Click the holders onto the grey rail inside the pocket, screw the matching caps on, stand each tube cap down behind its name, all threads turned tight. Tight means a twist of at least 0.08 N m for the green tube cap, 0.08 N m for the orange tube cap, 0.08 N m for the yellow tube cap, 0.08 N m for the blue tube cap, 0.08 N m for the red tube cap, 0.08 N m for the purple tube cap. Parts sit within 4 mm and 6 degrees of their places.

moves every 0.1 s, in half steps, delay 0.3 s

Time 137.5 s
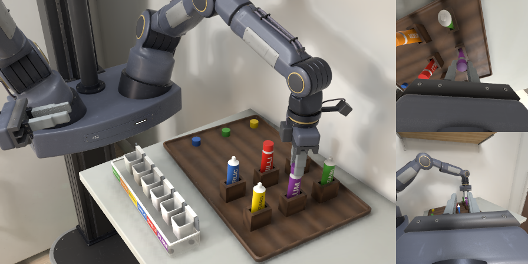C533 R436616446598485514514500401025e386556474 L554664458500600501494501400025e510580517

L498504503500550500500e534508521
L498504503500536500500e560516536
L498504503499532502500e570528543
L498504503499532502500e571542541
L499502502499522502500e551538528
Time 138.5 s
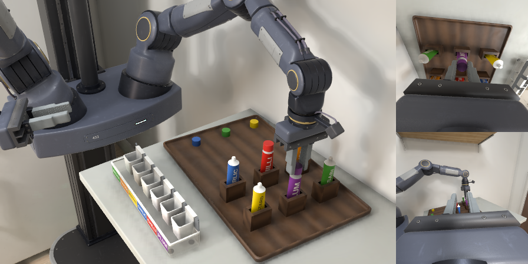C533 R436616446598485514514500401025e386556474 L554664458500600500411500455025e529587530

hold
hold
L499500502498498499500
L499498502498474499500
L501498503500442500500
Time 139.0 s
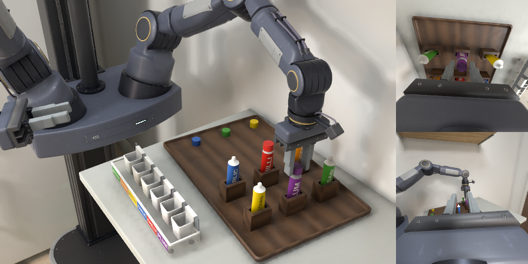C533 R436616446598485514514500401025e386556474 L554664458500600500410500456032e529587530

L499498502500414500500
L499498502500396500500
L498496503500386500500
L501496503500384500500
L499498502500386500500
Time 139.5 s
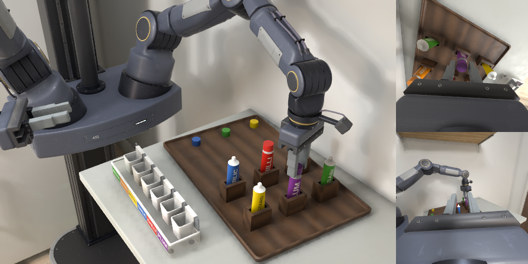C533 R436616446598485514514500401025e386556474 L554664458500600500450500414032e527585529

L499498502500386500500
L498498503500386500500
L499498502500384500500
L499498502500384500500
L501500503500386500500
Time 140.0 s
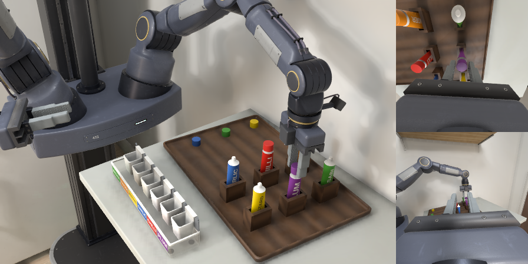C533 R436616446598485514514500401025e386556474 L554664458500600500542500409032e524583527

L501500503500384500500
L498498503502384501500
L499498502500382500500
L501498503500384500500
L498498503500386500500
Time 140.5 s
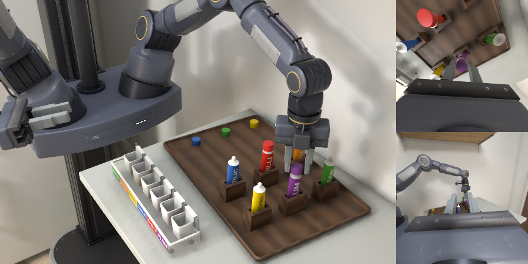C533 R436616446598485514514500401025e386556474 L554664458500600500600500503032e518581523

L499498502500384500500
L499498502500384500500
L501498503500386500500
L498498503500386500500
L498500503500384500500
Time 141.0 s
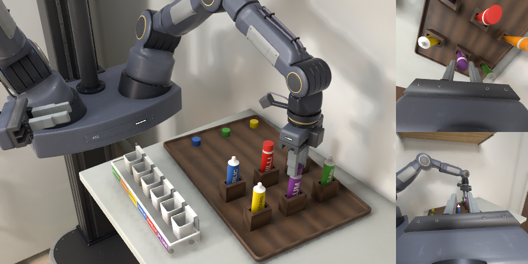C533 R436616446598485514514500401025e386556474 L554664458500600500554500584032e514580521

L499500502500384500500
L501498503500382500500
L501498503500384500500
L500498504500384500500
L499498502500384500500
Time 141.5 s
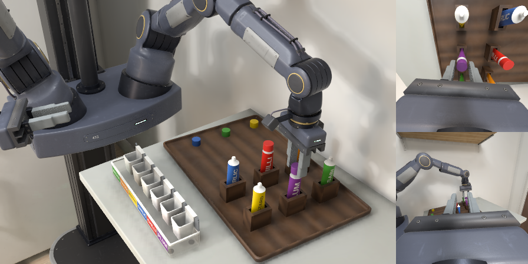C533 R436616446598485514514500401025e386556474 L554664458500600500453500588032e509580517

L499498502500382500500
L499498502501384498500
L498498503501384498500
L501500503498408499500
L501500503498438499500
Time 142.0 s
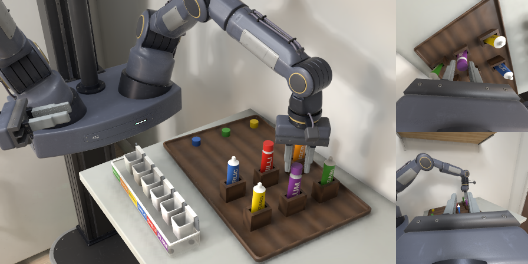C533 R436616446598485514514500401025e386556474 L554664458499600500400499501032e505581514

L501500503500458500500
L500500504502464501500e473522474
L501498503500468500500e452540456
L498496499498482499500
Le487516487
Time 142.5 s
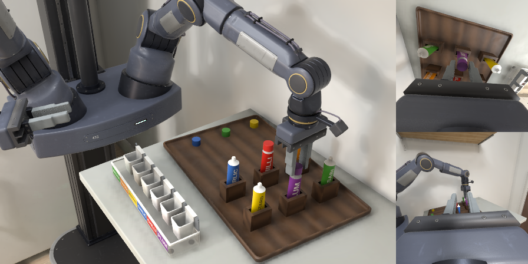C533 R436616446598485514514500401025e386556474 L554664458500600500421500439032e501582511

hold
hold
L499498502500500500490
hold
hold
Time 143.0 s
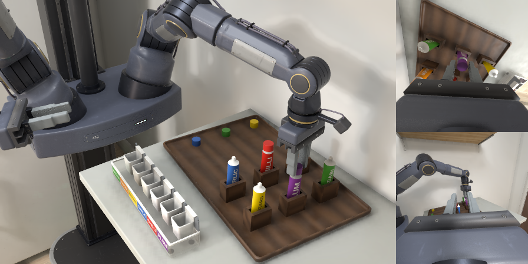C533 R436616446598485514514500401025e386556474 L554664458500600500428500430032e494587505

L500500504
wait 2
L501500503500508500500
L501500503500538500500
L501500503500570500500
L501500503500596500500
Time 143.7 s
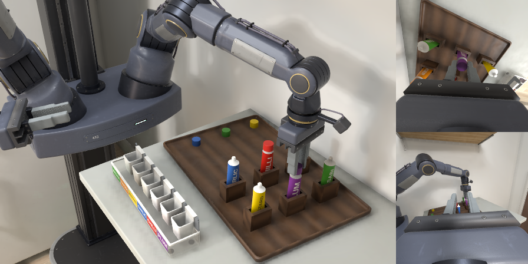C533 R436616446598485514514500401025e386556474 L554664458500600500428500430025e494587505

L501500503500612500500
L501500503500616500500
L499500502500614500500
L499500502500618500500
L499500502500618500500e514496508
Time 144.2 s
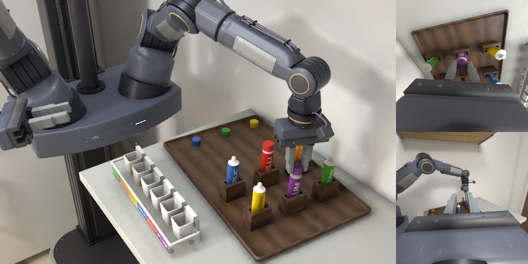C533 R436616446598485514514500401025e386556474 L554664458500600500400500491025e497585508

L501500503500620500500
L500500504500620500500
L500500504500618500500
L499500502500616500500
L499500502500618500500
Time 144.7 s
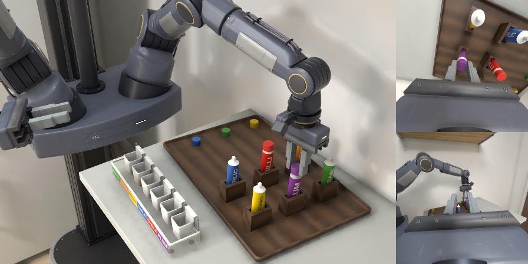C533 R436616446598485514514500401025e386556474 L554664458500600500444500583025e501582511

L499500502502620501500
L500500504502618501500
L500500504500618500500e515500509
L500500504500618500500
L499500502500616500500
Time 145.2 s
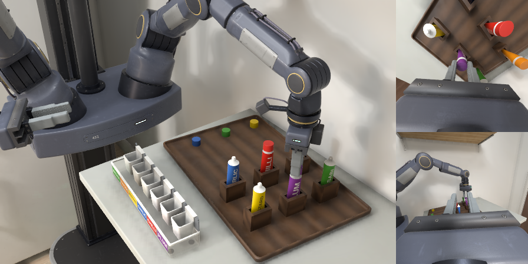C533 R436616446598485514514500401025e386556474 L554664458500600500546500589025e506580515

L499500502500618500500
L499500502500618500500
L499500502500620500500
L499500502499618502500
L500500504499618502500
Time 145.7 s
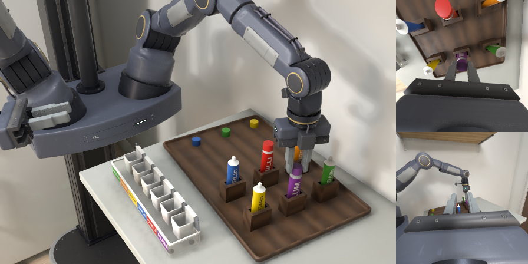C533 R436616446598485514514500401025e386556474 L554664458500600500600500501025e511580519

L498500503500618500500
L499500502500616500500
L499500502500616500500e514508504
L501500503500616500500
L499500502500618500500
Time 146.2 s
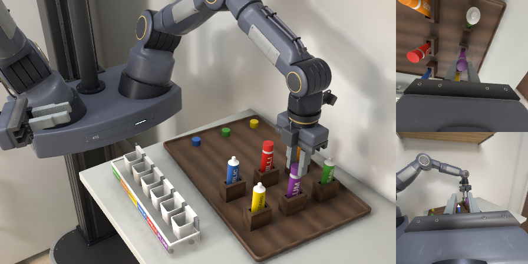C533 R436616446598485514514500401025e386556474 L554664458500600500537500407025e518581523

L501500503500618500500
L499500502500608500500
L499500502500578500500
L499500502500546500500
L498500503499530502500e516512508
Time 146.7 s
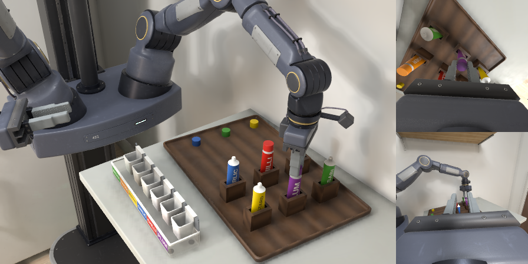C533 R436616446598485514514500401025e386556474 L554664458500600500445500416025e521582525

L498502503499528502500e539526521
L496502502500528500500e557546530
L499500502500524500500e559558529
L501500503499514502500e540544519
hold
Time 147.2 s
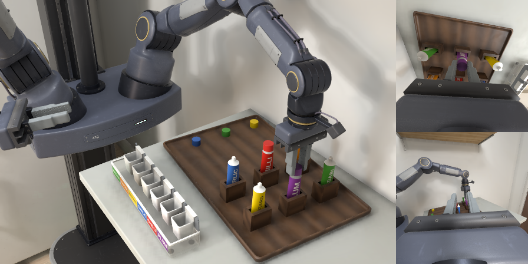C533 R436616446598485514514500401025e386556474 L554664458500600500413500452025e526585528

hold
hold
hold
L499498502500500500507
hold
